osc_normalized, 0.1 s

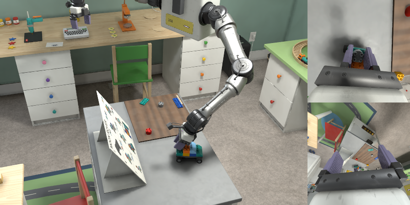R 527 -347 438, 6 10 -99, -97 -22 -8, 94. L 579 440 81, 29 -33 -90, -75 -66 0, 30. Base. Camera 1530 1174 1206, -58 -55 -59, -69 72 1

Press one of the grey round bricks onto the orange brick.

[0.000, 0.000, 0.000, 0.000, 0.000, 0.000, -1.00, -0.005, -0.002, -0.018, 0.000, 0.000, 0.000, 0.97, 0.000, 0.000, 0.000]
